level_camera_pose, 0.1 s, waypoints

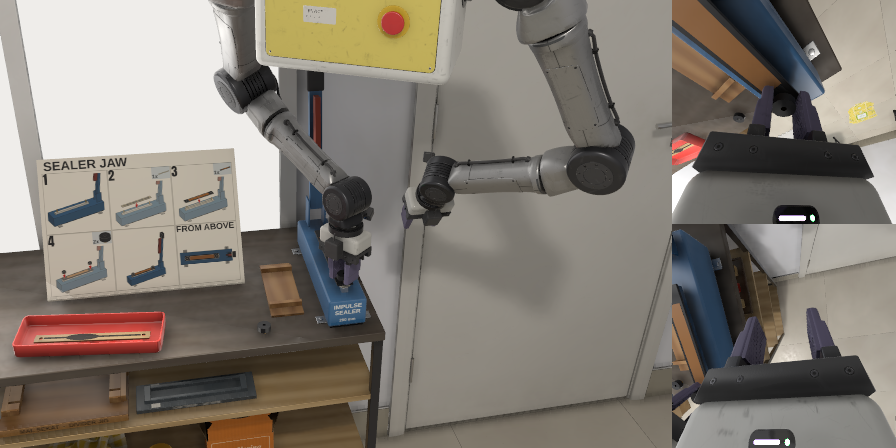R 207 824 1509, -13 82 56, 98 0 22, 52. L 41 873 1353, 0 100 0, 78 0 -62, 27. Base. Camera 979, 1 49 87, 100 -3 0
R552706627487582556598500522052 L510718588500600500578500438027 B500500500

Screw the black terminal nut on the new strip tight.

R551706627487581557598500522052 L510718588500600500579500439016
